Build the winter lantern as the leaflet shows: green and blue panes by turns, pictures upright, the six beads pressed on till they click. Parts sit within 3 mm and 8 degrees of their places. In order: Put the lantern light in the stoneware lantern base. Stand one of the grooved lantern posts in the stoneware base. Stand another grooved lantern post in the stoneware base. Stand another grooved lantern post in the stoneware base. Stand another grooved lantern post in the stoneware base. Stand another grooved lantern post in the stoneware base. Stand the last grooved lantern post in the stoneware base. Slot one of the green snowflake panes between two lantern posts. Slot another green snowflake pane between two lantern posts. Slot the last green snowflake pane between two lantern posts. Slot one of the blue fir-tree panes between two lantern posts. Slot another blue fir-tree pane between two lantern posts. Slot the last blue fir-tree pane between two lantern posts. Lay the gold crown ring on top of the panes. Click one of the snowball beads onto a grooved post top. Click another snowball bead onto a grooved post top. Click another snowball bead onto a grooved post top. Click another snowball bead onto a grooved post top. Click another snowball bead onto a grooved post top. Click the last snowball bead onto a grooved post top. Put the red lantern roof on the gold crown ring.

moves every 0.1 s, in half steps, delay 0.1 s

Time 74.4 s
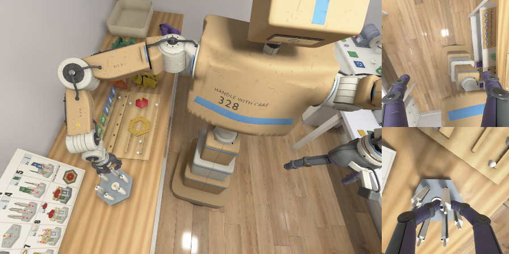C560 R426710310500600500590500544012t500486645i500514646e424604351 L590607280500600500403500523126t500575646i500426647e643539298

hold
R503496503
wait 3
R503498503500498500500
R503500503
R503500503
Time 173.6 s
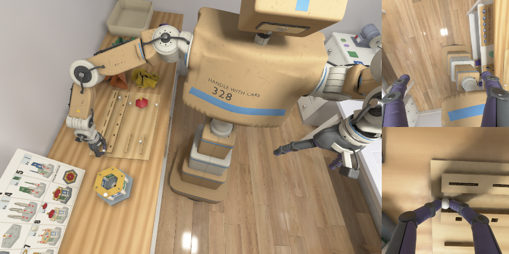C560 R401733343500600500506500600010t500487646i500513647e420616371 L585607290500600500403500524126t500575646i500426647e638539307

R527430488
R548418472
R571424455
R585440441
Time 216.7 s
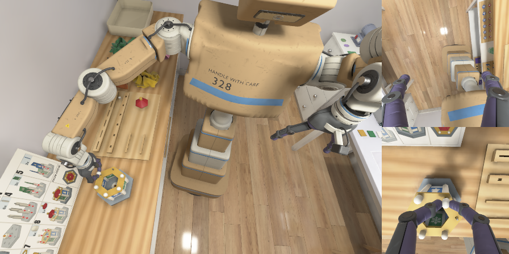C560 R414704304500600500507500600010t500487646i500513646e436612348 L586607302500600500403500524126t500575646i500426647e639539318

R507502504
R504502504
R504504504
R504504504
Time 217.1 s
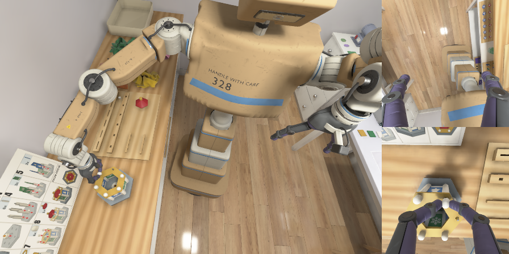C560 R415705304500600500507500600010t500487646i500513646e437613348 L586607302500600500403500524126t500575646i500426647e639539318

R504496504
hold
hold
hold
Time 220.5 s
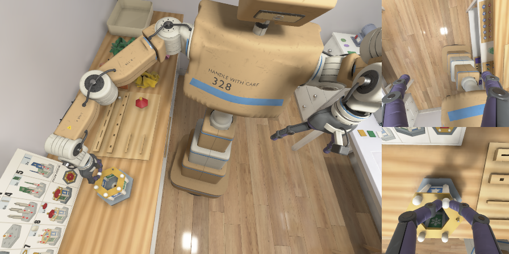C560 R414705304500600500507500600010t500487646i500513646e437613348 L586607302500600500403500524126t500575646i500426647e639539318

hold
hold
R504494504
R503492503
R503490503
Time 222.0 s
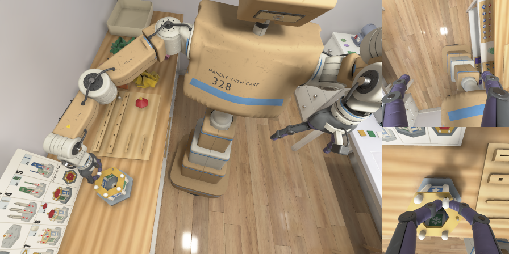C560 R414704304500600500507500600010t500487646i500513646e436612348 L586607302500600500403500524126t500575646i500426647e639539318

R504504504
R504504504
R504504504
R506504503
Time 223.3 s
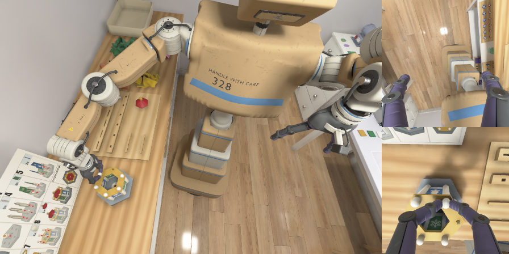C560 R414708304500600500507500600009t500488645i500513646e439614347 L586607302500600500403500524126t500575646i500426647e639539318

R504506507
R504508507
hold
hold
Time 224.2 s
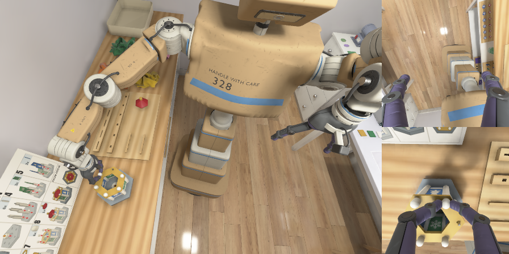C560 R414708304500600500507500600011t500487645i500514646e439615346 L586607301500600500403500524126t500575646i500426647e638539318

R506496506t500491501i500509501
R503478509t500489501i500510501
R501458516t500490501i500509501
R501450541t500498501i500502501
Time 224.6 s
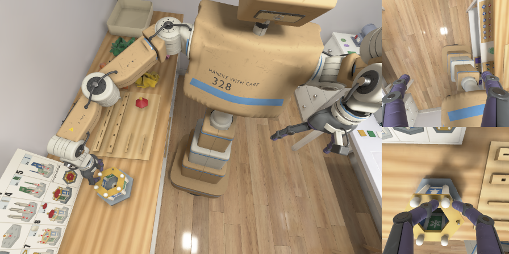C560 R414705305500600500507500600030t500476646i500523646e435612350 L586607301500600500403500524126t500575646i500426647e638539318

R499456571i500499500
R498478598501500499500t500503500
R495500617i500498500
R495514623
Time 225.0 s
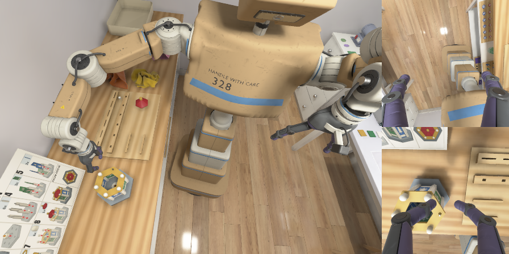C560 R413699321499600500507500600031t500476646i500524646e421608373 L586607302500600500403500524126t500575646i500426647e639539318

R495522623
R495526623
R495526620
R493526622
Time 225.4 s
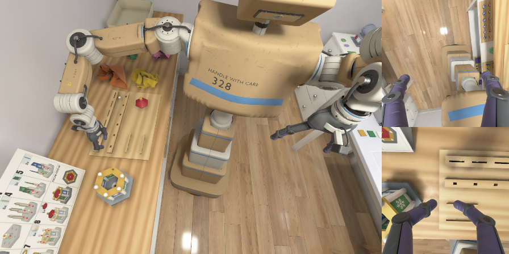C560 R412704344499600500507500600029t500477646i500522647e418607390 L586607302500600500403500524126t500575646i500426647e639539318

R493526619
R495526620
R493524619
R493524619
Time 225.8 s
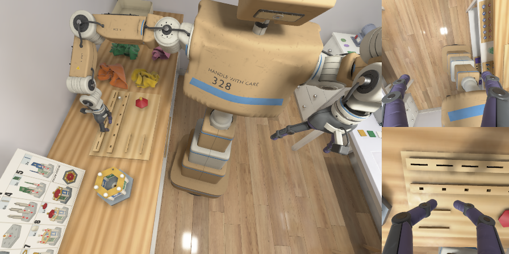C560 R410710371500600501507499600029t500477646i500522647e418601408 L586607302500600500403500524126t500575646i500426647e639539318

R493526619
R492526620
R492526620e507492524 Le496500499
R493526619
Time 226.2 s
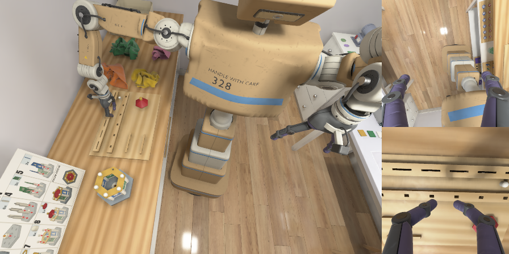C560 R408718400500600501507499600029t500477646i500522647e420595418 L586607302500600500403500524126t500575646i500426647e638539318

R493524619
R493522613
R493522602
R496516579
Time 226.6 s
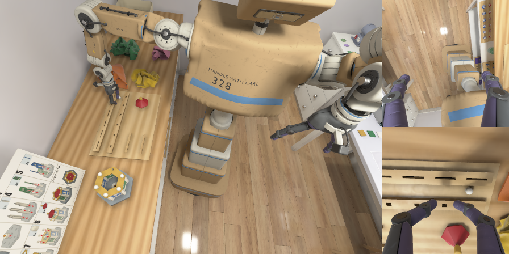C560 R406723423501600501507499600029t500477646i500522647e420598417 L586607302500600500403500524126t500575646i500426647e638540318

R500508551
R501502524
R501500507
hold
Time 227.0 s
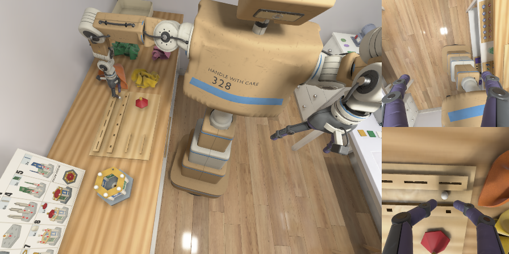C560 R405726435500600500507500600029t500477646i500522647e420605414 L586607302500600500403500524126t500575646i500426647e638540318

hold
R503496500
hold
R501506499
R500522497
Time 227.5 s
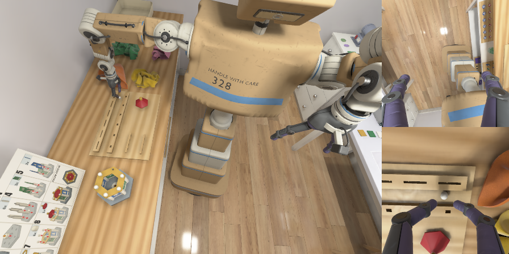C560 R405726435500600500507500600029t500477646i500522647e420605414 L586607302500600500403500524126t500575646i500426647e638540318

R500530497
R500530497e506538494
R501522501e507526501
hold
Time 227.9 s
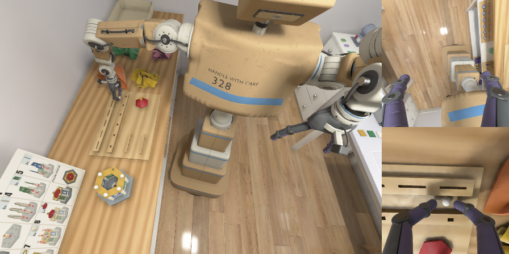C560 R405734434501600500507499600029t500477646i500522647e421614412 L586607302500600500403500524126t500575646i500426647e638540318

R503500500
hold
hold
R501496501
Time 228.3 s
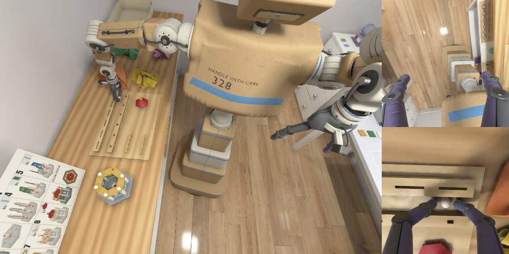C560 R405734434500600500507500600029t500477646i500522647e421614412 L586607302500600500403500524126t500575646i500426647e639539318

hold
R499496501
hold
hold
hold
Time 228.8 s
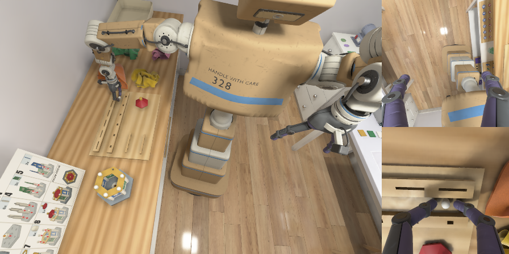C560 R405734434500600500507500600029t500477646i500522647e421614412 L586607302500600500403500524126t500575646i500426647e638539318

R503498500t500505500i500495500
hold
Rt500505500i500495500
Rt500505500i500495500
Rt500505500i500495500
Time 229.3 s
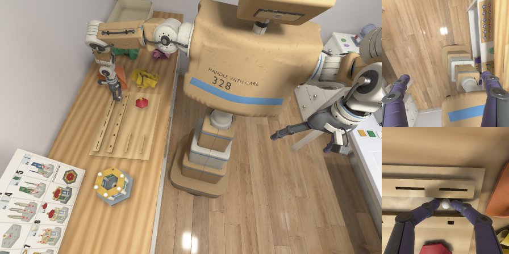C560 R405734434500600500507500600017t500483646i500517647e421614412 L586607302500600500403500524126t500575646i500426647e638539318

Rt500505500i500495500
Rt500501500i500498500
Rt500505498i500491497
Rt500510496i500484493
R503494500t500513494i500480490
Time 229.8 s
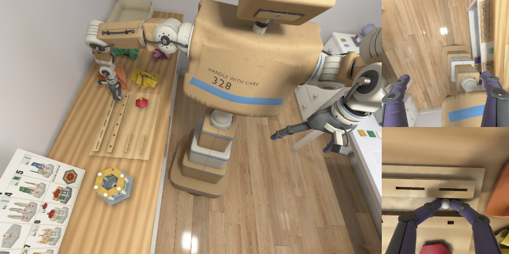C560 R405734434500600500507500600013t500486646i500515647e421614412 L586607302500600500403500524126t500575646i500426647e638539318

R503478497i500482491
R504460487t500514494i500482492
R510450456
R518448427
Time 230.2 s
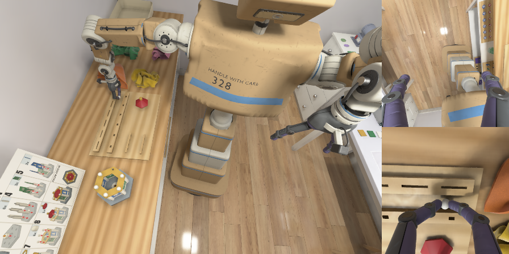C560 R405728432500600501507499600009t500486646i500512646e419604414 L586607302500600500403500524126t500575646i500426647e638539318

R519456405
R521464393e501464501 Le499500501
R522470388
R522474391
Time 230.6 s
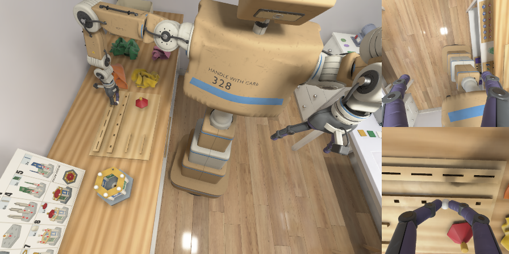C560 R409720410500600500507500600009t500486646i500512646e420594416 L586607302500600500403500524126t500575646i500426647e638539318

R521474387
R524474387
R524474387
R524474390
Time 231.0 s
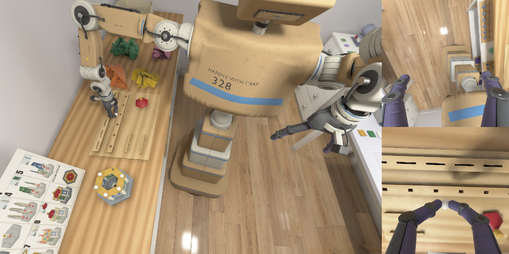C560 R413714384500600500507500600009t500486646i500512646e418598412 L586607302500600500403500524126t500575646i500426647e638539318

R524476390
R521476390
R522474386
R524474387
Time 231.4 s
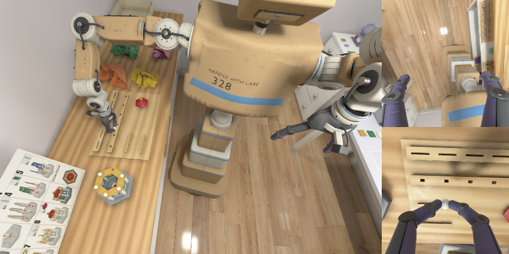C560 R418709359500600500507500600009t500486646i500512646e418607400 L586607302500600500403500524126t500575646i500426647e638539318

R524474390e509534407
R524474387e515524398
R524476387e524520393
R524478390e531508391
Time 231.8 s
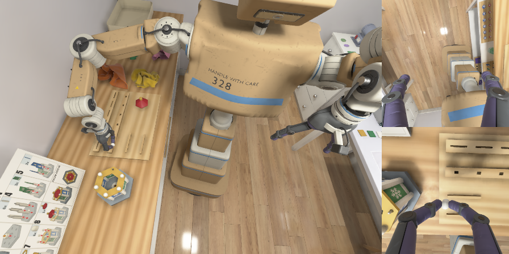C560 R421705337501600500507500600009t500486646i500512646e419612385 L586607301500600500403500524126t500575646i500426647e639539318

R522484400e535494396
R519490414e538488407
R513500445i500483493e532496435
R507508470
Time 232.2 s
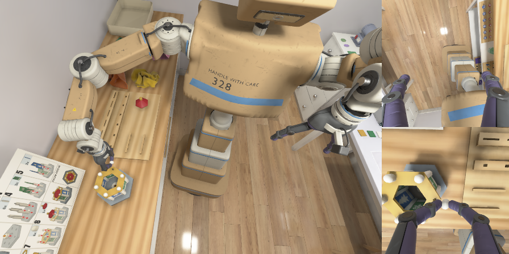C560 R426702313501600501507499600009t500486646i500512646e428612360 L586607301500600500403500524126t500575646i500426647e639539318

R503508492
hold
hold
hold
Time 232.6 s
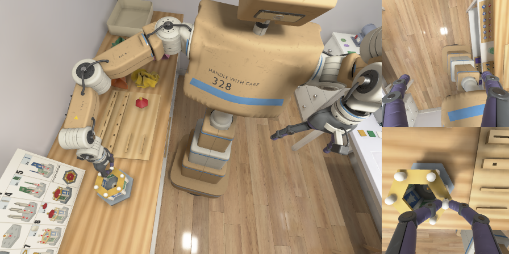C560 R426704310500600501507499600009t500486646i500513646e429612358 L586607302500600500403500524126t500575646i500426647e639539318

hold
hold
R504498501
hold
hold
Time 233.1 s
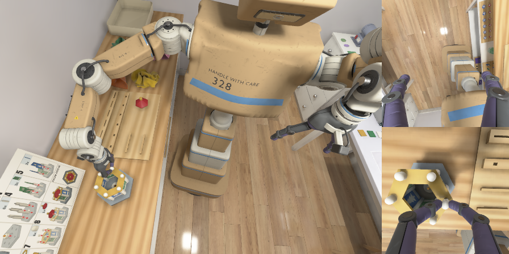C560 R426704310500600500507500600009t500486646i500513646e429613358 L586607302500600500403500524126t500575646i500426647e639539318

hold
R504496504
hold
R503498506
R501502504
R503504503
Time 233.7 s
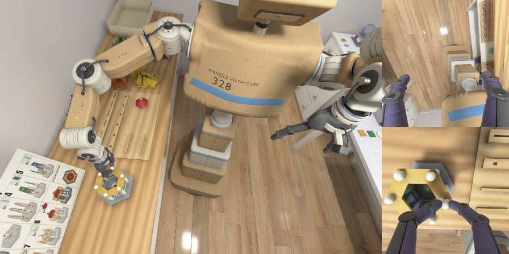C560 R427704311500600500507500600009t500486646i500513646e429613359 L586607302500600500403500524126t500575646i500426647e639539318

R504504501t500515493
R503504503
R503496503
hold
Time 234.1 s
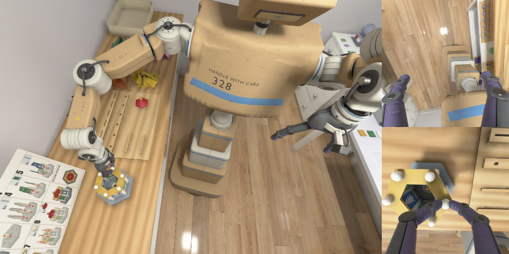C560 R426706311500600500507500600009t500487646i500513646e429613359 L586607302500600500403500524126t500575646i500426647e639539318

hold
hold
hold
hold
R503492503
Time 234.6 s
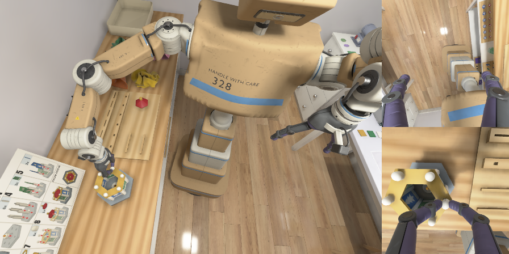C560 R427705311500600500507500600009t500487646i500513646e429613359 L586607302500600500403500524126t500575646i500426647e639539318

R503488503
R503488503
R503490503
R503492503
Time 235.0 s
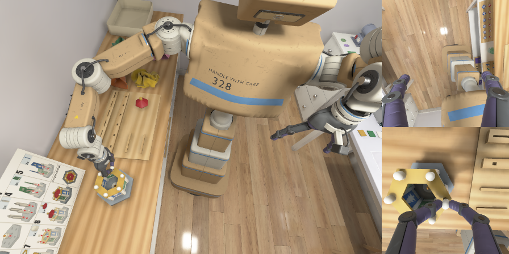C560 R427704311500600500507500600009t500487646i500513646e429612359 L586607302500600500403500524126t500575646i500426647e639539318

hold
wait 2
R501500501
R500504500
R503504500
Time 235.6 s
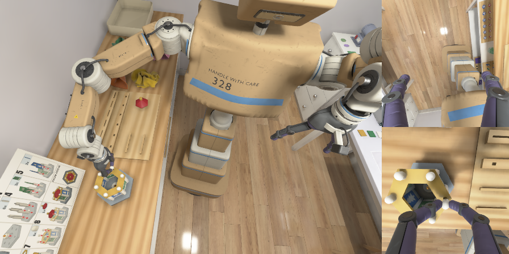C560 R426704311500600500507500600009t500487646i500513646e429613359 L586607302500600500403500524126t500575646i500426647e639539318

R503504500
R503504503
R503504503
R503504503499500501500
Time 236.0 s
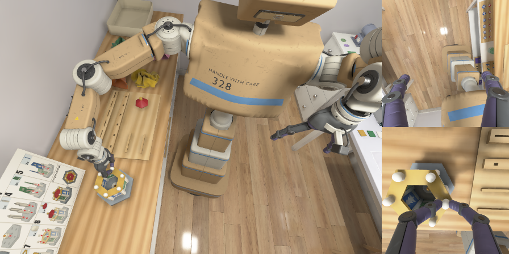C560 R426706310500600501507499600009t500487646i500513646e429613358 L586607301500600500403500524126t500575646i500426647e639539318

R504504501
R504502501
hold
hold
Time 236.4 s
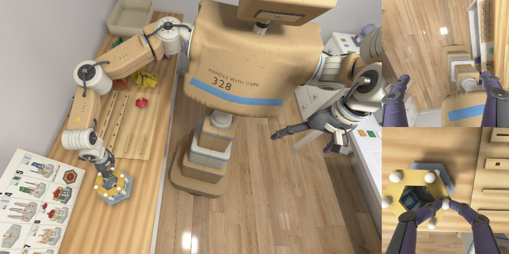C560 R426707310500600500507500600009t500487646i500513646e429614358 L586607302500600500403500524126t500575646i500426647e639539318

R501500501t500517492i500479491
R501502501t500522489i500472486
R503504503t500523488i500470485
R504506504i500470484
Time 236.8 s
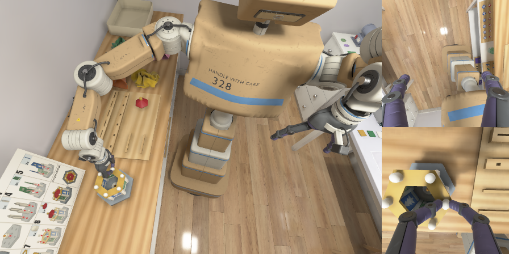C560 R426708310500600500507500600009t500488645i500513646e430614358 L586607302500600500403500524126t500575646i500426647e638539318

R501508504
R501508504
hold
R501508504
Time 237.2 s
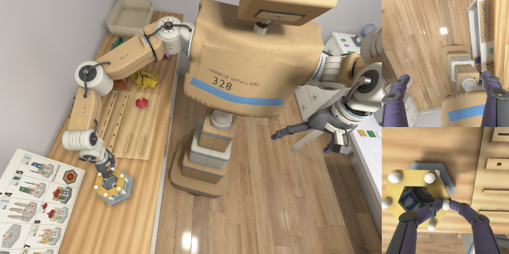C560 R426708310500600500507500600008t500488645i500513646e430615358 L586607302500600500403500524126t500575646i500426647e638539318

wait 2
Rt500511495i500484494
R501506504t500500501i500499500
R501504504t500498500i500502500
Rt500496500i500504500
R501504504t500490500i500509500
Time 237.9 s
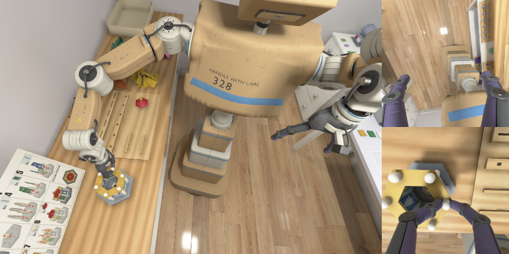C560 R426708310500600500507500600012t500487645i500515646e430615358 L586607301500600500403500524126t500575646i500426647e638539318

R503498506t500487501i500510501
R503478506t500486502i500509501
R503458511t500488502i500503501
R507448535t500498500
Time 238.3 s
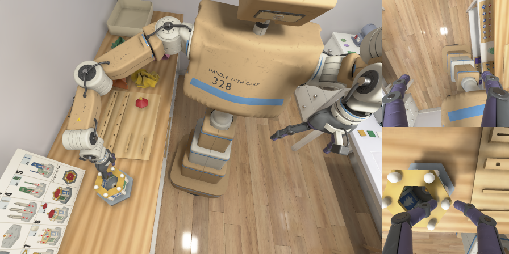C560 R426707311500600500507500600032t500475646i500524646e429614359 L586607301500600500403500524126t500575646i500426647e638539318

R509450564t500503500e464466555
R515472592e463470573
R517494612t500503500e467484589
R519508622
